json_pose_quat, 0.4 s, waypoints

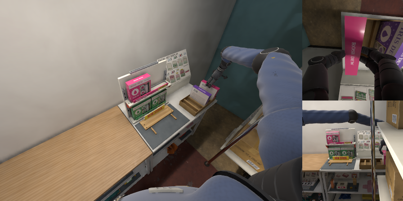R 906 -801 1028, 13 6 -99, -45 89 0, 38, tips 0 -31 176, 15 30 177, -15 30 178. Base. Camera 138 -27 1744, 68 -14 -72, -20 -98 -1
{"arm": {"position": [0.906, -0.801, 1.028], "rotation": [0.069, -0.229, 0.971, 0.016], "gripper": 0.038, "thumb": [0.000, -0.031, 0.176], "index": [0.015, 0.030, 0.177], "middle": [-0.015, 0.030, 0.178]}, "base": [0.000, 0.000, 0.000]}

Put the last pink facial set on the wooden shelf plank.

{"arm": {"position": [0.904, -0.799, 1.029], "gripper": 0.024, "thumb": [0.000, -0.008, 0.168], "index": [0.015, 0.012, 0.172], "middle": [-0.015, 0.011, 0.172]}}
